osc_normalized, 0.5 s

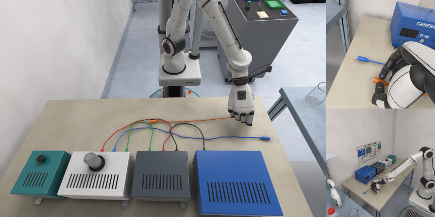R 535 371 881, 10 38 -92, 97 -25 0, 0, tips 25 51 154, 26 80 156, 9 62 94, -14 59 84, -31 58 76. Base. Camera 955 -2 1564, -58 -7 -81, -3 100 -6

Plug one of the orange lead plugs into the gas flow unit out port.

[-0.101, 0.460, 0.285, 0.027, -0.014, -0.193, 1.00, 0.005, 0.025, -0.007, 0.004, -0.025, -0.013, 0.000, 0.005, -0.024, 0.001, 0.005, -0.019, -0.004, 0.009, -0.017, 0.000, 0.000, 0.000]
